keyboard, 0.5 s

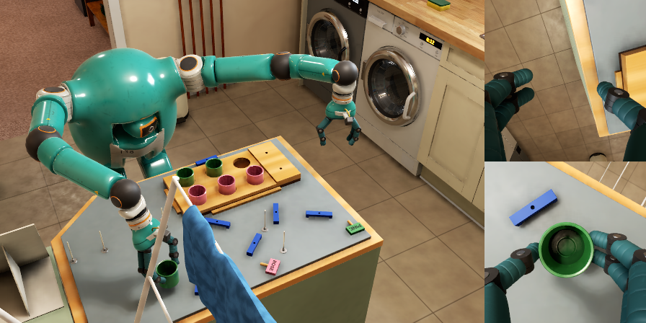R -213 1039 874, 34 92 -21, -52 0 -86, 49, tips 0 -33 145, 12 33 146, -12 33 147. L 279 969 1325, -1 100 -1, -99 -1 -13, 70, tips 0 44 145, 12 -43 146, -12 -43 146. Base. Camera 1120, -1 62 78, 100 2 0

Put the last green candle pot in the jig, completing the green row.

R> d38 r44 w98 q11 j2 x15
